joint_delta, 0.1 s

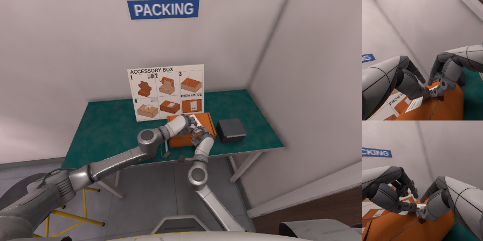R joints -9 6 -36 100 -90 -50 140, 538 -101 102, 89 22 -40, 42 -75 51, 10, tips 15 32 135, 17 70 136, 6 47 80, -11 44 71. L joints 28 32 -62 99 -48 -6 87, 546 -84 124, 40 -61 -68, -36 58 -73, 4, tips 16 -36 134, 17 -65 135, 7 -47 81, -11 -44 71. Torso joints 800. Base. Head -3 50. Camera 130 -3 675, 64 -3 -77, -5 -100 0

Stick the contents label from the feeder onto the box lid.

R504500498499504497496501t500500500i500500500m500500500r500500500 L499498502499499501499502t500501501i500500501m500500501r500500501 B500500500 E499500
